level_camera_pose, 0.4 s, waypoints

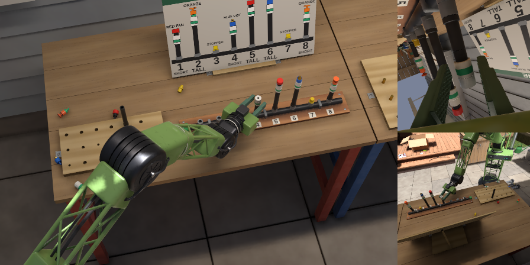R 182 1627 1056, 61 22 76, -78 0 63, 37. Base. Camera 1736, -1 87 50, 100 1 0
R546907514561522576422500563037 B500500500

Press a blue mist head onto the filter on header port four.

R543906511561522576422500563037 B500499500
